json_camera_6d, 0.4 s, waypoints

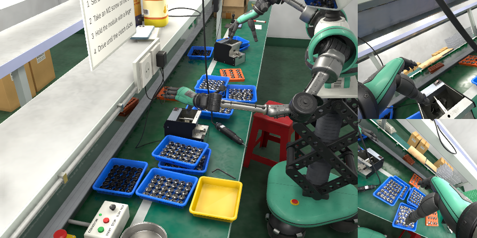R 301 -376 1712, 2 86 51, -97 -11 23, 96, tips 15 -12 123, 21 106 124, 4 106 125, -13 107 122, -28 104 102. L 1 -71 1577, -37 39 84, 69 72 -3, 96, tips 15 12 123, 21 -106 124, 4 -106 125, -13 -107 122, -28 -104 102. Camera 952, -2 -86 -51
{"right": {"position": [0.301, -0.376, 1.712], "rotation": [-0.257, 0.499, -0.828, -0.966, -0.110, 0.233], "gripper": 0.096, "thumb": [0.015, -0.012, 0.123], "index": [0.021, 0.106, 0.124], "middle": [0.004, 0.106, 0.125], "ring": [-0.013, 0.107, 0.122], "little": [-0.028, 0.104, 0.102]}, "left": {"position": [0.001, -0.071, 1.577], "rotation": [0.621, -0.569, 0.539, 0.690, 0.724, -0.029], "gripper": 0.096, "thumb": [0.015, 0.012, 0.123], "index": [0.021, -0.106, 0.124], "middle": [0.004, -0.106, 0.125], "ring": [-0.013, -0.107, 0.122], "little": [-0.028, -0.104, 0.102]}}

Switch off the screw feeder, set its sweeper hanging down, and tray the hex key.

{"right": {"position": [0.301, -0.376, 1.712], "rotation": [-0.257, 0.499, -0.828, -0.966, -0.111, 0.233], "gripper": 0.096, "thumb": [0.015, -0.012, 0.123], "index": [0.021, 0.106, 0.124], "middle": [0.004, 0.106, 0.125], "ring": [-0.013, 0.107, 0.122], "little": [-0.028, 0.104, 0.102]}, "left": {"position": [0.001, -0.071, 1.577], "rotation": [0.621, -0.570, 0.538, 0.689, 0.724, -0.029], "gripper": 0.092, "thumb": [0.015, 0.012, 0.123], "index": [0.018, -0.106, 0.124], "middle": [0.004, -0.073, 0.119], "ring": [-0.013, -0.087, 0.123], "little": [-0.027, -0.096, 0.106]}}
